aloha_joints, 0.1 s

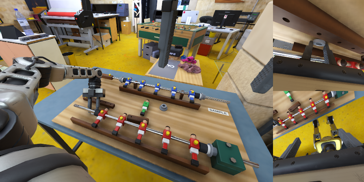R joints 139 8 -88 91 -41 97 -94, 277 37 417, 0 0 -100, 0 -100 0, 110. L joints 78 66 -110 61 120 -102 23, 309 455 34, -60 -38 -70, 53 -85 0, 30. Torso joints 400. Base. Head 33 39. Camera 112 46 485, 65 42 -63, 54 -84 0
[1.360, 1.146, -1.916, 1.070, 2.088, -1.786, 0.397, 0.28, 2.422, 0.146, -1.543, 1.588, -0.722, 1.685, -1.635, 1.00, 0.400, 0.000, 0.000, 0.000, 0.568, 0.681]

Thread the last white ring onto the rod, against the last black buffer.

[1.409, 1.143, -1.905, 1.054, 2.035, -1.826, 0.363, 0.00, 2.422, 0.147, -1.543, 1.590, -0.721, 1.685, -1.635, 1.00, 0.400, 0.000, 0.000, 0.000, 0.569, 0.679]
